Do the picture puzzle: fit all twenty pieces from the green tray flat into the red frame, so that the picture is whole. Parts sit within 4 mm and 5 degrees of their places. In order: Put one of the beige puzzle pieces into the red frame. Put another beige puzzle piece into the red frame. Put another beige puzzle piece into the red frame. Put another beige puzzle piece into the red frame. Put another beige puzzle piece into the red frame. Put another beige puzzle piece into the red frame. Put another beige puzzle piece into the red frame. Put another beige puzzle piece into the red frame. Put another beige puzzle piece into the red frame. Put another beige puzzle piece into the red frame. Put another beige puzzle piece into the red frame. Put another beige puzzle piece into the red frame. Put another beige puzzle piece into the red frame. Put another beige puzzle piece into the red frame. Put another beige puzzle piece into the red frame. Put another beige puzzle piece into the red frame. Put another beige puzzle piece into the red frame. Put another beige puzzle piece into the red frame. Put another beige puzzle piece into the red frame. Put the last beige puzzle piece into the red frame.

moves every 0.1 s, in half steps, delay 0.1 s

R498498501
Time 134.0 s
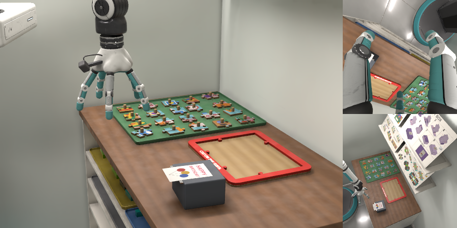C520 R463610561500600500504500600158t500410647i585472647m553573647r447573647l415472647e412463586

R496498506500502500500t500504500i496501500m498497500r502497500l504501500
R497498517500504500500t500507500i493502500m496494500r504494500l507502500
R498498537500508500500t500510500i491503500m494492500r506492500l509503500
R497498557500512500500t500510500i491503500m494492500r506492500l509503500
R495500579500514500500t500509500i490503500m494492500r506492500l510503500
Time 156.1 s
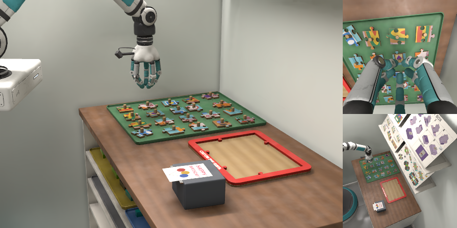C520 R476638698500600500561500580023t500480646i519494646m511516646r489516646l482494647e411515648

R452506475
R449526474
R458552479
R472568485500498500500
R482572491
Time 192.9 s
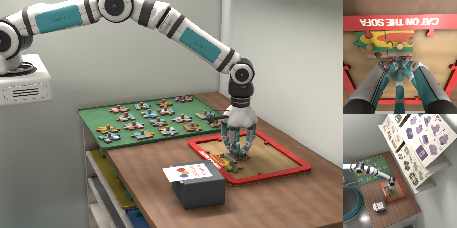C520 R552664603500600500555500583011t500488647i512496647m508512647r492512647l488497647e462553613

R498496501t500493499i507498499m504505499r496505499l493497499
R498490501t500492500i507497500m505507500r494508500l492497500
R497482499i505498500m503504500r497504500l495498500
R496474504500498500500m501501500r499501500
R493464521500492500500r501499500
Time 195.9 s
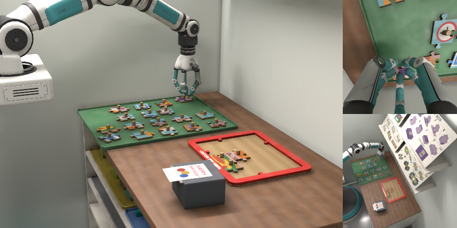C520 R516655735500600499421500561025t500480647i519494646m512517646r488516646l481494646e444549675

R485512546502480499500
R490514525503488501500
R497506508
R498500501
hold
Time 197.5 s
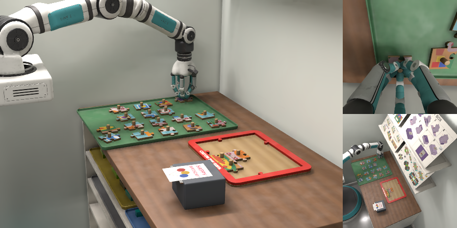C520 R513664744500600500414500550010t500488648i512496647m508511648r492511648l488496647e443562681

R502466486500514500500t500514493i486505490m491487490r511486490l515505489
R505452470500532500500t500519489i478507483m486480484r515479484l523507482
R514456439500552500500i477507483m485479483r515478483l523507483
R521472409500566500500t500517489l522507484
R527486393500572500500m485480483r515479483
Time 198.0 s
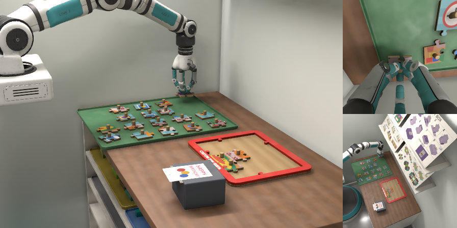C520 R515656738500600500427500568006t500490647i510497646m507509646r493510647l490497646e443552677

R528494390500574500500m485481483r515480483
R528498390498574501500
R528498390498574501500
R528496390500572500500
R527496388500572500500
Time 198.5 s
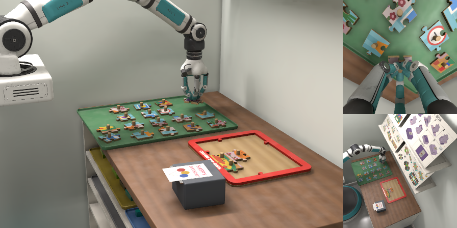C520 R523654709500600500487500599006t500490647i510497646m507509646r493510647l490497646e447540664

R527498388500574500500
R528500390498574501500
R528498390498574501500
R528498390499574498500t500518488i479508483m484481483l521508484
R527498388499574498500
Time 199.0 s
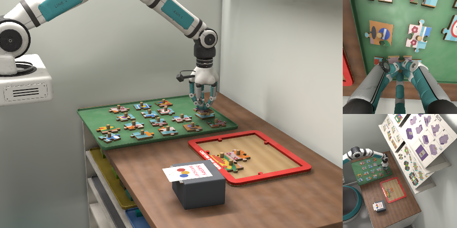C520 R531654680500600500552500585006t500490647i510497646m507509646r493510647l490497646e451535650

R528496390500572500500
R528496390500572500500
R528498390500574500500
R528498390498574501500
R528498390498574501500
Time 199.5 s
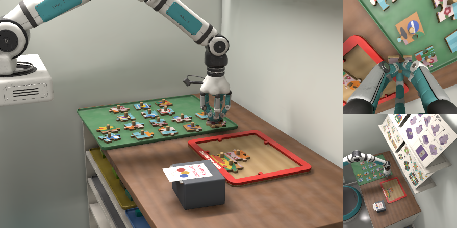C520 R538654650500600501595500533006t500491646i510497646m507510646r493510647l490497646e454535636

R526500391500574500500
R525502394499572498500
R522508406499566498500
R517518427500560500500i479508485m484482484
R510524457500544500500
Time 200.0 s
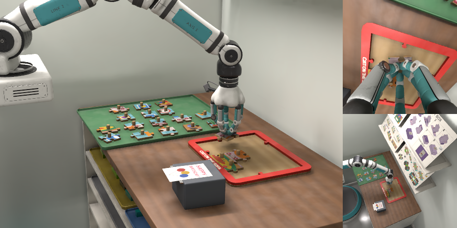C520 R546655622500600500594500467006t500491646i510497645m507510646r493510647l490497646e458540622

R504524482497528499500
R500514496499514498500
hold
hold
hold
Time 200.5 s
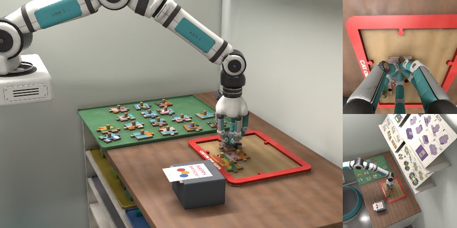C520 R547660616500600500584500445006t500491646i510497646m507510646r493510647l490497646e460544619

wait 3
R498496501
Rr516480483l521509485
R497496499
hold
hold
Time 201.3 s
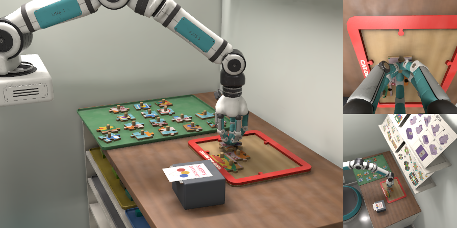C520 R547660616500600500584500445006t500491646i510497646m507510646r493510647l490498646e460544620

R496500502500502500500
R496502502500506500500
R496506500500508500500
R496508500
R497510499
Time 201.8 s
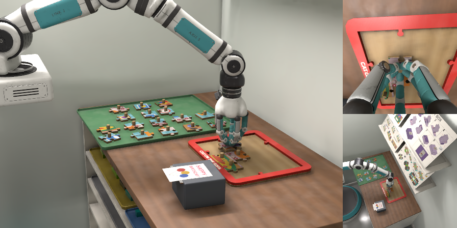C520 R547661617500600500582500442006t500491646i510497646m507510646r493510647l490498646e460544620

R499508498
R499506498
hold
hold
hold
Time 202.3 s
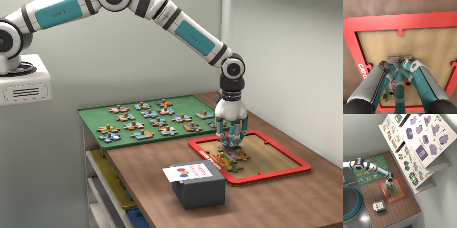C520 R547663616500600500582500442006t500491646i510497646m507510646r493510647l490498646e460546620

Rt500509495i489504493m491490492r508489492l511505493
R498500501t500499500i499500500m500499500r500499500l501500500
Ri501500500m500501500r500501500l499500500
hold
Rt500500499i500500499m500500499r500500499l500500499
R497500499t500499499i501500499m500500499r500500499l499500499
R497498499t500495499i504499499m503503499r497503499l496499499
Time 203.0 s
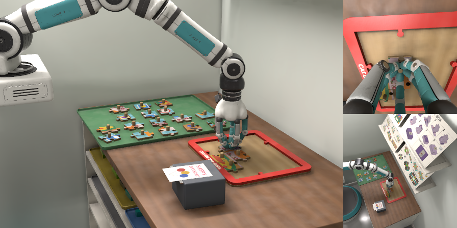C520 R547663617500600500582500442011t500489647i512497646m508512647r492512648l488497647e460546620

R497494499t500490500i509497500m505507500r495506500l492497500
R498486501t500492501i508497501m505506500r496505500
R498478501t500496501i504498501m502503501r498502500l496498501
R494470510500494500500i500499501m500499500
R486460525500486500500
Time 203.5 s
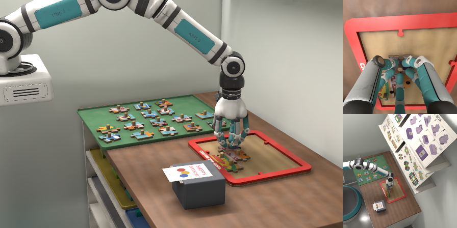C520 R547661617500600500582500442026t500480647i520494646m513517646r488517647l481494646e460544620

R474464551500478500500i499500500m499499500
R463476574500470500500
R457490589500462500500
R454496592500460500500
R454498590500460500500
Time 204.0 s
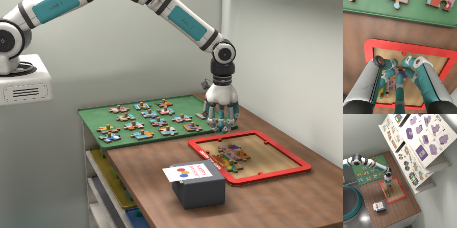C520 R540655632500600500593500462025t500480647i519494647m512516647r488516647l481494647e455534627

R454498590500462500500
R454498592501462502500
R454498592501462502500
R455498589500460500500
R455498589500460500500
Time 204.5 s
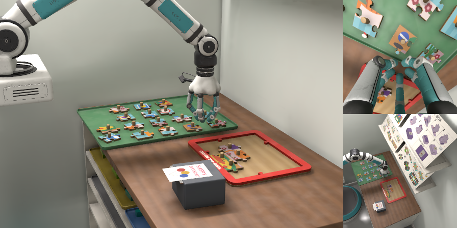C520 R528655656500600500600500498025t500480647i519494647m512516647r488516647l481494647e449528639

R455498589500462500500
R454498590501462502500
R454498590503460501500
R455498589503460501500
R455498589500462500500
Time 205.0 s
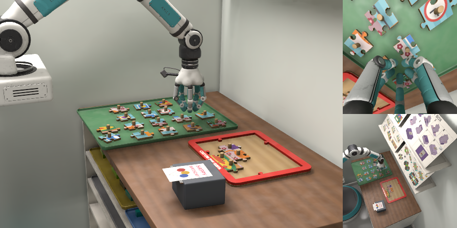C520 R516654681500600500594500534025t500480647i519494647m512516647r488516647l481494647e444526651

R455498589500462500500
R455498589500462500500
R455498589503462501500
R455498589503460501500
R455498589500460500500
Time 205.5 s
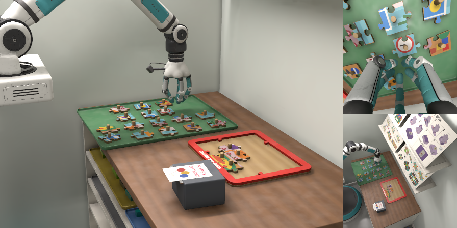C520 R504654706500600500576500565025t500480647i519494647m512516647r488516647l481494647e438527662

R457502584500462500500
R463506574503466501500
R471510555503474501500
R481514534500482500500
R490512516500490500500
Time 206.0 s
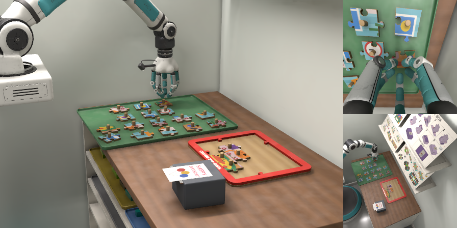C520 R494656727500600500551500586025t500480647i519494647m512516647r488516647l481494647e434531673

R496506504
hold
hold
R499510498t500504500i497501500m498497500r502497500l504501500
R499532498t500506500i495502500m497496500r503496500l505501500
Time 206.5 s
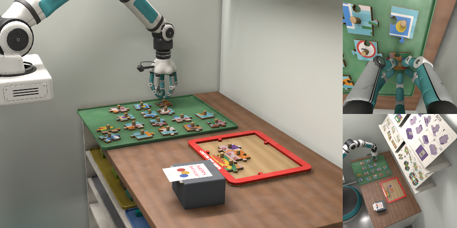C520 R493658729500600500547500588024t500480647i519494647m512516647r488516647l481494647e434533674

R499536498t500506500m497495500r503496500l505501500
R499518498t500506500i495502500m497495500r503496500l505502500
Rt500506500i495502500m497495500r503496500l505502500
Rt500506500i495502500m496495500r503495500l506502500
Rt500501499i494502499m499499499r504495499l506502499
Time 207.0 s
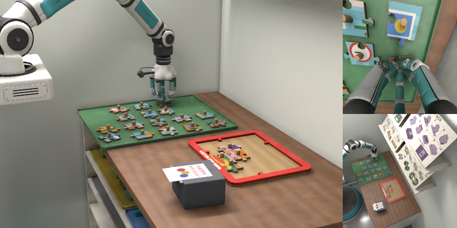C520 R493664729500600500547500588010t500488648i513496647m508511648r492511647l487496647e435536676

Rt500504498i497501498m497496498r502497498l503501498
R499494498t500510494i488503492m492489492r507490492l511503492
R499488498t500516491i480506486m487482486r512483486l520506486
R501474493500494500500t500519488i476508482m484478481r515479482l524508482
R504458482500488500500t500519488
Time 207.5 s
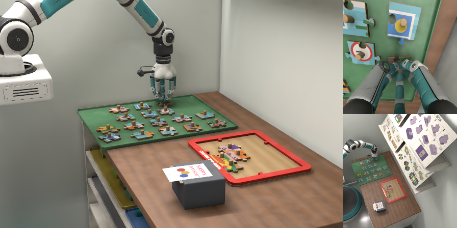C520 R493662729500600500547500588007t500490647i510497646m507510647r493509647l490497646e435535676

R513452458502478499500
R522464428500470500500
R530478409500464500500
R533492401500462500500
R533496401500462500500
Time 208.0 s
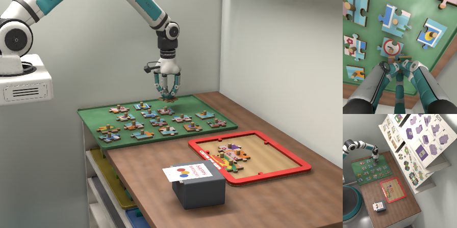C520 R498654713500600500523500597006t500490647i510497646m507510647r493509647l490497646e435527667

R533498401500464500500
R533498401500464500500
R532498399498462501500
R532498399497462499500
R533498401499462498500
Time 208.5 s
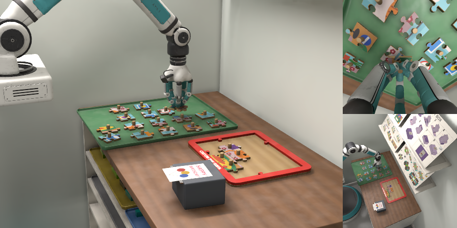C520 R507654687499600500489500599006t500490647i510497646m507510647r493509647l490497646e439523654

R533498401500462500500
R533498401500462500500
R533498401500462500500
R531498402499464498500
R531498402499464498500
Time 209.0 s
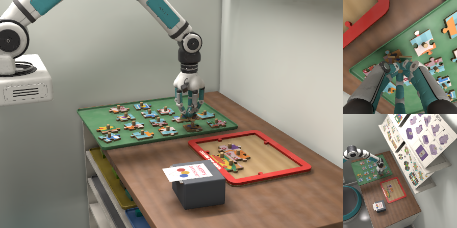C520 R517654661500600501455499589006t500490647i510497646m507510647r493509647l490497646e444522642

R533498401499462498500
R533498401498462501500
R533498401498462501500
R529504407500464500500
R525514420499468498500
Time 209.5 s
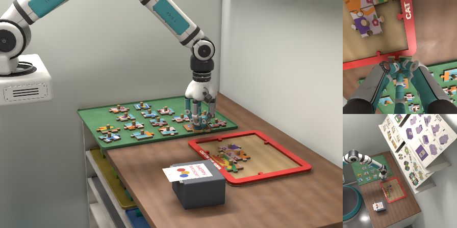C520 R526654634499600500427499569006t500490647i510497646m507510647r493509647l490497646e448525629

R519522444499474498500
R508526471500482500500
R502520490500490500500
R499508498499496498500
hold
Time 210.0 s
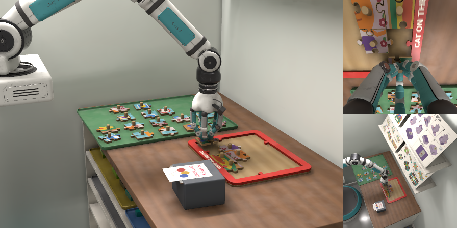C520 R529660624499600500416499554006t500490647i510497646m507510647r493509647l490497646e452530623

hold
R497498499
R497502499
R499506498
R501508497
R499510498
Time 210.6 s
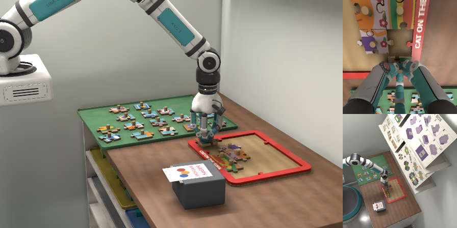C520 R529661624500600500416500555006t500491647i510497646m507510647r493509647l490497646e452530623

R497510499500498500500
R498510501
R498506501500500500500
hold
hold
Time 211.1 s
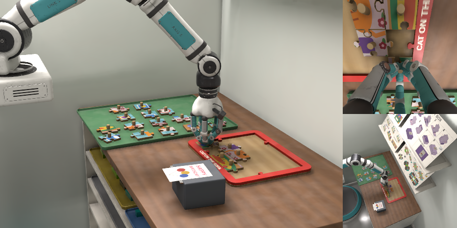C520 R529663624500600500416500554006t500490647i510497646m507510647r493509647l490497646e454532623

hold
R499500498t500509495i488504493m492489492r508489493l512504493
Rt500501500i499500500m500499500r500499500l501500500
Rt500499500i501500500m500501500r500501500l499500500
Rr500500499
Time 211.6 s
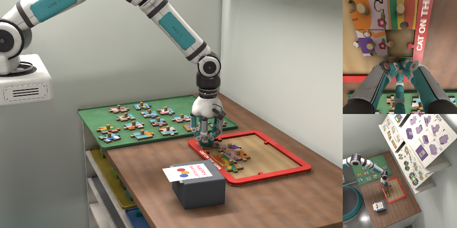C520 R529663624500600500416500554009t500489648i511497647m508511648r492510647l489497647e454532623

Rt500499499i500500499m500500499r500500499l500500499
Ri501500499m501501499r500500499l499500499
R498498501t500495499i504498499m503504499r498503499l496499499
R498492501t500492499i509497499m505507499r495507499l491497499
R497482499t500493500i507497500m504505500l493497500
R498474501500502500500i504499501m502502500r498503500l496498501
R500464518500512500500r500500501
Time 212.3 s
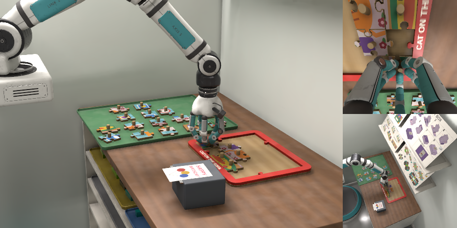C520 R529662624500600500416500554024t500481646i518494645m512516646r488516646l481494645e453531623

R500460540500526500500r501499501
R502468571500542500500i499500500l501500500
R501484591500554500500
R502492602500558500500
R503496604500560500500
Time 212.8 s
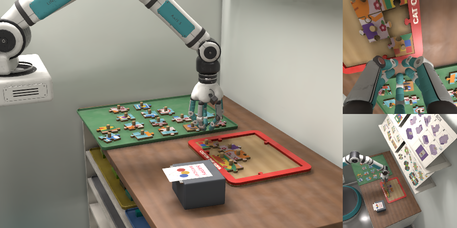C520 R530655638500600500435500576025t500480647i519494646m512516646r488516647l481494646e451528630

R503498604500560500500
R502500602502560499500
R504498601502560499500
R504498601500560500500
R502498602500560500500
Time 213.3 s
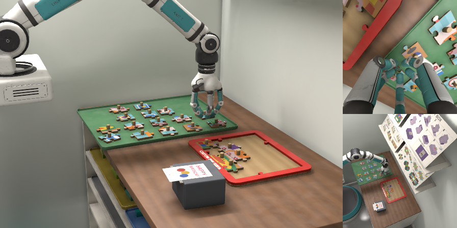C520 R531654666500600500485500599025t500480647i519494646m512516646r488516647l481494646e451532643

R501500600502560499500
R503504590502556499500
R502510575502548499500
R501514551502536499500
R500514527502524499500
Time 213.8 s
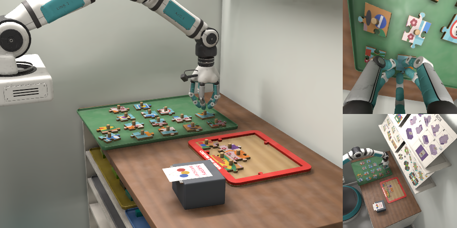C520 R532656691500600499536501593025t500480647i519494646m512516646r488516647l481494646e451541656

R500508509
hold
R499498498
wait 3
R500498496
R499498494
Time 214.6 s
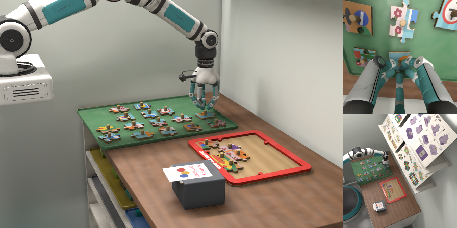C520 R532658695500600500545500589025t500480647i519494646m512516646r488516647l481494646e452544658

hold
R499498498500502500500
R499498498
hold
R499510498t500504500i497501500m498498500r503497500l503501500
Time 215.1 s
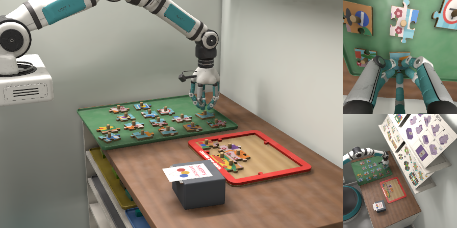C520 R532658695500600500546500589025t500480647i519494646m512516646r488516647l481494646e452544657

R499534498t500505500i496501500m497497500r503496500l504502500
R499538498t500505500i496501500m497497500r503495500l504502500
R499518498t500505500i495501500m497496500r503495500l505502500
R499498498t500505500i495501500m498496500r504495500l505501500
Rt500505500i495502500m497496500r504495500l505501500
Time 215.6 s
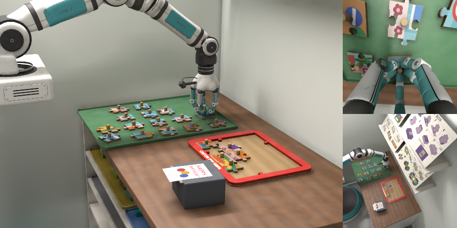C520 R532664695500600500546500589014t500486647i515495647m509513646r491511647l485496647e453547658

Rt500501500i495502500m497496500r502498499l505501500
Rt500500499i499500500m499499500r501499499l506502500
R499494498t500503499i497501499m499498499r503496498l502501499
R499488498t500510495i488504493m494491494r508488493l511504493
R503474492500492500500t500516491i479507486m488484487r513481486l519506486
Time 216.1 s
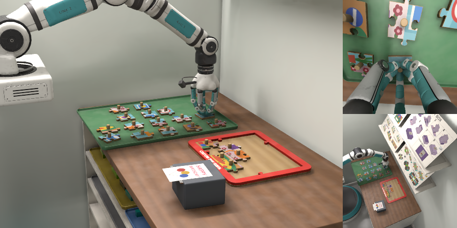C520 R532664695500600500546500589010t500487647i513496648m508511648r493510648l489496649e453547658

R510458484500478500500t500519488i474509481m484479482r516477480l524508481
R521456471500460500500m485480483
R532464457501442502500r516478481l522508483
R540478446501432502500r516479482l522507484
R544490440500430500500
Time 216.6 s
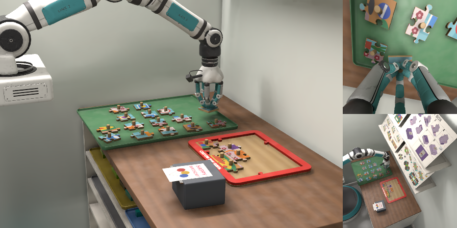C520 R536655690500600500520500598006t500490647i511496647m507510646r494509647l490497646e453544654

R546496439500430500500
R546500441500430500500
R545500442500430500500
R544498440499428498500
R544496440501432497500
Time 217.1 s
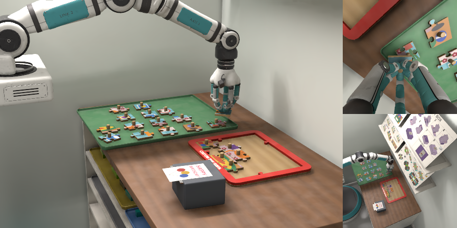C520 R549654674499600500456500590006t500490647i511496647m507510646r494509647l490497646e459552647

R545498442502438499500
R539500449500450500500
R528500462500466500500
R515496477499480498500
hold
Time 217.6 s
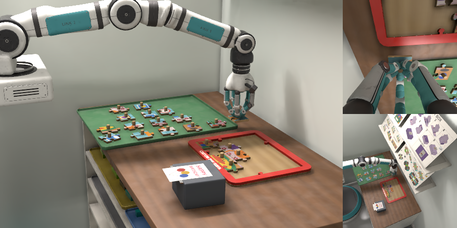C520 R560654661499600500418499558006t500490647i511496647m507510646r494509647l490497646e464564640

R499498498
hold
hold
B500497500
B500489500
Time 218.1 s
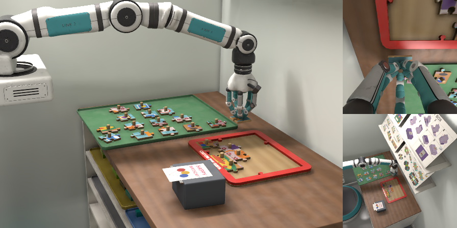C520 R561654659500600500416500554006t500490647i511496647m507510646r494509647l490497646e464565640

B500478500
B500467500
Ri476510482m486479483r515478482 B500456500
B500447499
B500441499
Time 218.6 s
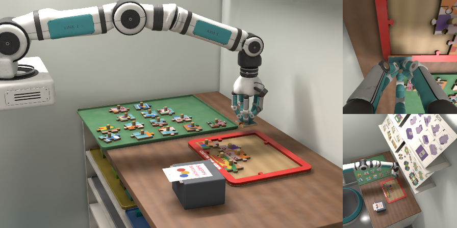C520 R566654647500600500416500555006t500490647i511496647m507510646r494509647l490497646e469565627

B500437500
B500434500
B499433499
B499435499
B500440500
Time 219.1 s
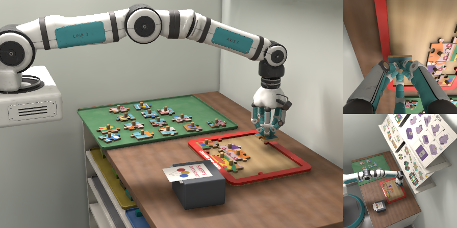C520 R578654615500600500416500555006t500490647i511496647m507510646r494509647l490497646e481565596

B500446500
Rt500517490i475510481 B500454499
B500464499
B500475500
B500486500
